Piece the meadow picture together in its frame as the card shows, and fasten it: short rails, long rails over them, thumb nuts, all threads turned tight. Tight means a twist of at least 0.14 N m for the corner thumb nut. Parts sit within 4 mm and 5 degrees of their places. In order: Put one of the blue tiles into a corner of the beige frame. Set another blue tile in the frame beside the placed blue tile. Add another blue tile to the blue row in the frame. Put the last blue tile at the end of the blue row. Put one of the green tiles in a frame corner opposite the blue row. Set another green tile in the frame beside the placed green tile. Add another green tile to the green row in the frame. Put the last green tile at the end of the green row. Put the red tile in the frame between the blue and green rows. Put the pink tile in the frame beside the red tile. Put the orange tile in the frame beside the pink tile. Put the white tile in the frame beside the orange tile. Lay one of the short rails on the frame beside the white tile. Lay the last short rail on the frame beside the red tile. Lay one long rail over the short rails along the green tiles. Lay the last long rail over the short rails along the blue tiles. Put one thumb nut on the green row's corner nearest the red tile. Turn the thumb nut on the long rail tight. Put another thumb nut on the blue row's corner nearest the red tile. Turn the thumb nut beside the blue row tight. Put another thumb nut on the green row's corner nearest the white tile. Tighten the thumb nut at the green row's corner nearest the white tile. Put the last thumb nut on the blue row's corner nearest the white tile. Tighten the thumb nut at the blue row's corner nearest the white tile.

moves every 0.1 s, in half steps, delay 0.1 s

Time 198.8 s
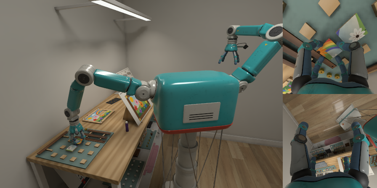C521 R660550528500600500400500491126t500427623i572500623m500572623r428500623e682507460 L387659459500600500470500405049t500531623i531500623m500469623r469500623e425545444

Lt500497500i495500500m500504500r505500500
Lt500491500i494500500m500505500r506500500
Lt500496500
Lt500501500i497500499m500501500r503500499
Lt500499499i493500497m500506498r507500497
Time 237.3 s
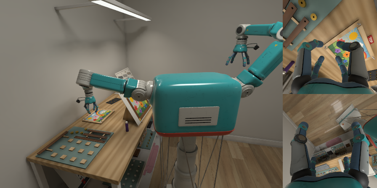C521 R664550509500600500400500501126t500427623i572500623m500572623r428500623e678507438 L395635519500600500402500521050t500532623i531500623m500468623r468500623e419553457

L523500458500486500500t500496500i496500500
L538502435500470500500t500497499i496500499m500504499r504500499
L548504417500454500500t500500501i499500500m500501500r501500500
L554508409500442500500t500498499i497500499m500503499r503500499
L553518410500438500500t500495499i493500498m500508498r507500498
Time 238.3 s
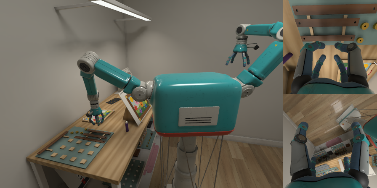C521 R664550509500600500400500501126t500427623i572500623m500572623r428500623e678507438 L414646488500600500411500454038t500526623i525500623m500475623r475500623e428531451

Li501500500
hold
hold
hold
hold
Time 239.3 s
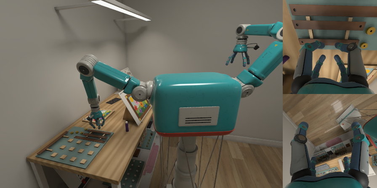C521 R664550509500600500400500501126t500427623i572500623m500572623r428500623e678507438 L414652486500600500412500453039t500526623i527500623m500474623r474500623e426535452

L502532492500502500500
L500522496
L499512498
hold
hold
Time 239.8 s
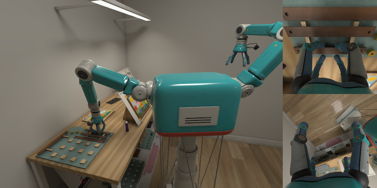C521 R664550509500600500400500501126t500427623i572500623m500572623r428500623e678507438 L414659484500600500411500454039t500526623i527500623m500474623r474500623e423541452

hold
Lt500491500i492500500m500508500r508500500
Lt500498499i498500499m500503499r502500499
Lt500494498i492500497m500508497r508500497
Lt500499500i495500500m500501500r501500500
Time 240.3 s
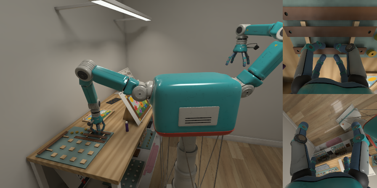C521 R664550509500600500400500501126t500427623i572500623m500572623r428500623e678507438 L414659484500600500411500454031t500522623i523500623m500477623r477500623e423541452

Lt500501501i497500501m500498501r498500501
Lt500501500i500500501m500500501r500500501
Lt500497498i496500497m500506498r505500498
Lt500493498i493500497m500509497r509500497
Lt500493498i492500497m500510497r509500497
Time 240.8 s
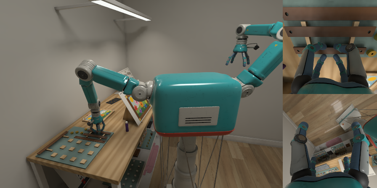C521 R664550509500600500400500501126t500427623i572500623m500572623r428500623e678507438 L414659484500600500411500454029t500521622i521500623m500479623r478500623e423541452

Lt500496499i493500497m500507497r506500498
Li492500497m500508497r507500498
Lt500495498m500509496r508500497
Li491500496
L500490500
L500474500
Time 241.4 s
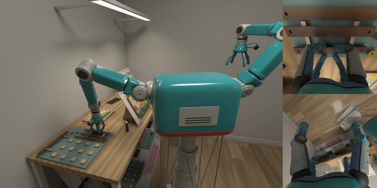C521 R664550509500600500400500501126t500427623i572500623m500572623r428500623e678507438 L414659484500600500411500454026t500519622i521500623m500480623r480500622e423541452

L498450501
L497430502
L494420509
L488414519
L483430529
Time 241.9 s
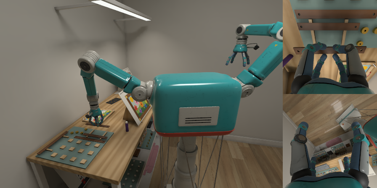C521 R664550509500600500400500501126t500427623i572500623m500572623r428500623e678507438 L413643486500600500411500454026t500519622i521500623m500480623r480500622e429529451

L474458539
L478480532
L489494516
hold
hold
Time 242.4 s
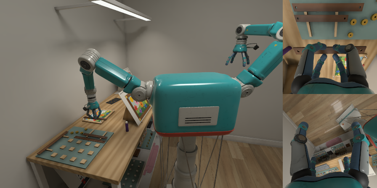C521 R664550509500600500400500501126t500427623i572500623m500572623r428500623e678507438 L409635493500600500411500454026t500519622i521500623m500480623r480500622e431527450

hold
L499498498 B503500495
B513500481
R501500502 L500498504 B524499462
B531499448
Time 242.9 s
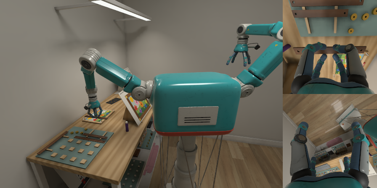C521 R666549508500600501400500504126t500427623i572500623m500572623r428500623e679507439 L411635500500600501410500456026t500519622i521500623m500480623r480500622e431527454

L503498508 B533500445
B528500450
B516499470
L499496493
L498496489
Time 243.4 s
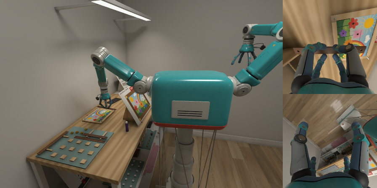C521 R675550508500600500402500518126t500427623i572500623m500572623r428500623e677508435 L421635536500600499405500470026t500519622i521500623m500480623r480500622e435527489

R498496494
L498498501
hold
hold
hold
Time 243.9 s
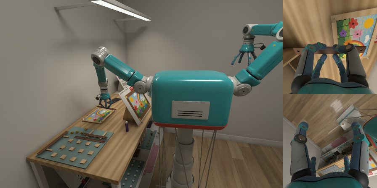C521 R675550508500600500402500518126t500427623i572500623m500572623r428500623e677507436 L421635536500600500405500470026t500519622i521500623m500480623r480500622e435527490

L500498497
hold
B500500500
L495498512
L488498532
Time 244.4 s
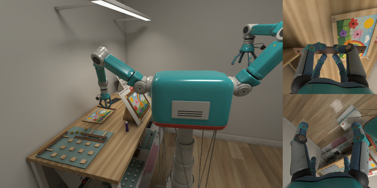C521 R675550508500600500402500518126t500427623i572500623m500572623r428500623e677507436 L421635536500600500405500470026t500519622i521500623m500480623r480500622e435527490

L480498560500498500500
L472498583500494500500
L466500598500490500500
L463500607501488502500
L461506608501486502500
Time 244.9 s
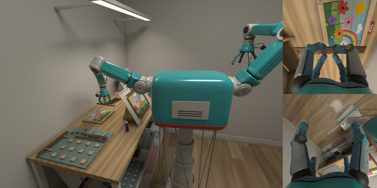C521 R675550508500600501402500518126t500427623i572500623m500572623r428500623e677507436 L414635556500600500406500465026t500519622i521500623m500480623r480500622e428541494

L461520608501486502500e489642563
L470544590500488500500e509620574
L480566565500490500500e524598570
L488570535
L493558514
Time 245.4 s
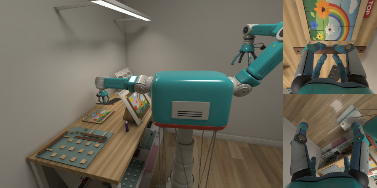C521 R675550508500600500402500518126t500427623i572500623m500572623r428500623e677508436 L407647579501600499411501455026t500519622i521500623m500480623r480500622e426575510

L497534503
hold
hold
L499498498
hold
hold
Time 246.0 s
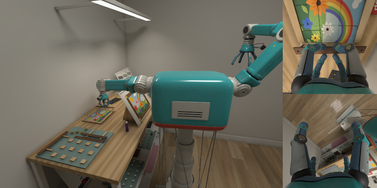C521 R675550508500600500402500518126t500427623i572500623m500572623r428500623e677508436 L406653580500600500411500455026t500519622i521500623m500480623r480500622e428581513

hold
L502500499
L502502499501502502500
L502504499501504502500
L502502499
L503500500500502500500
hold
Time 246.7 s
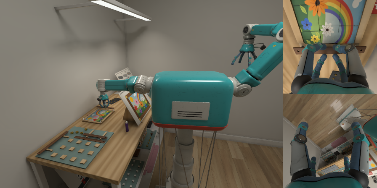C521 R675550508500600500402500518126t500427623i572500623m500572623r428500623e677508436 L406654580500600500410500457026t500519622i521500623m500480623r480500622e428581513

L502498499
hold
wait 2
L500498500
L500500500
L500502500
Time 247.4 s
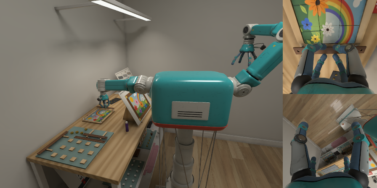C521 R675550508500600500402500518126t500427623i572500623m500572623r428500623e677508436 L407655580499600500410500457026t500519622i521500623m500480623r480500622e428581513

L500502500
L500504500
L502506499
L500512497
L499516498
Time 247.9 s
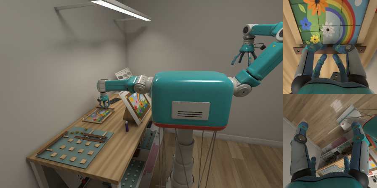C521 R675550508500600500402500518126t500427623i572500623m500572623r428500623e677508436 L407656580500600500410500457026t500519622i521500623m500480623r480500622e428582513

L499516498
L500512500
L500508500
hold
hold
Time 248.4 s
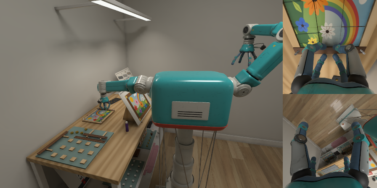C521 R675550508500600500402500518126t500427623i572500623m500572623r428500623e677508436 L407660580499600500410500457026t500519622i521500623m500480623r480500622e429585514

hold
Lt500496498i492500497m500508497r507500497
Lt500501500i498500499m500502499r501500499
Lt500505500i503500500m500496500r496500500
Lt500507501i506500501m500494501r493500501
Lt500507501m500493501
Lt500504501m500496501
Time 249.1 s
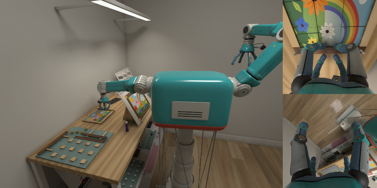C521 R675550508500600500402500518126t500427623i572500623m500572623r428500623e677508436 L407660580499600500410500457034t500524623i524500623m500476623r476500623e429585514

Lt500501500m500498500
hold
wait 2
Re504490499 L502476499
L500450497
L501422492
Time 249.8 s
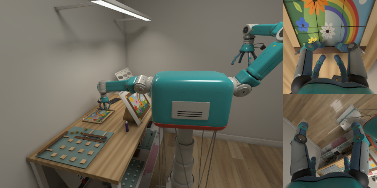C521 R675550508500600500402500518126t500427623i572500623m500572623r428500623e677507436 L407659580500600500410500457039t500526623i527500624m500473623r473500623e429584514

L507410481
L513408457
L523424435
L526452427499502498500
L524480434
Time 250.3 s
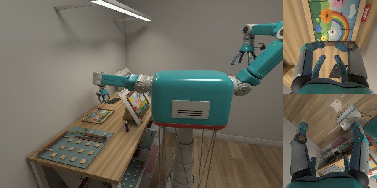C521 R675550508500600500402500518126t500427623i572500623m500572623r428500623e677507436 L409638572499600501410499457039t500526623i527500624m500473623r473500623e424564503

L516496460
hold
hold
hold
hold
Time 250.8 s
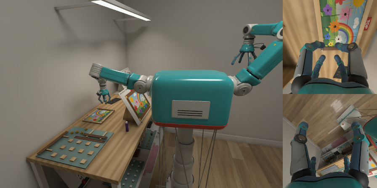C521 R675550508500600500402500518126t500427623i572500623m500572623r428500623e677507436 L413635563500600500409500458039t500526623i527500624m500473623r473500623e424552497

hold
B496500501
B483500504
B469500508
B459500510
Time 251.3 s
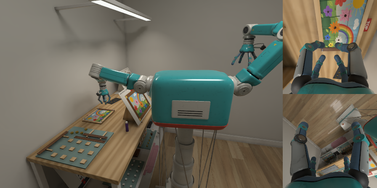C521 R674550507500600500402500518126t500427623i572500623m500572623r428500623e677507433 L412636560500600499410500457039t500526623i527500624m500473623r473500623e423552493

B456500512
B462500512
B476500509
B490500508
B495500518
